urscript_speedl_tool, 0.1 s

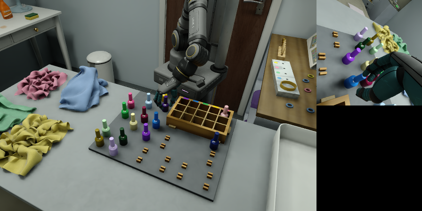R 36 534 652, 0 100 1, -97 0 -26, 23, tips 12 22 105, 20 57 105, 6 57 105. Base. Camera 1439, 1 64 77, 100 -1 0

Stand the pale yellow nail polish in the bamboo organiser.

speedl(in_tool([-0.030, 0.228, 0.033, 0.00, 0.00, 0.00]), a=5)
rq_move(181)
set_thumb([0.000, 0.000, 0.000])
set_index([0.000, 0.000, 0.000])
set_middle([0.000, 0.000, 0.000])
set_base([0.000, 0.000, 0.00])
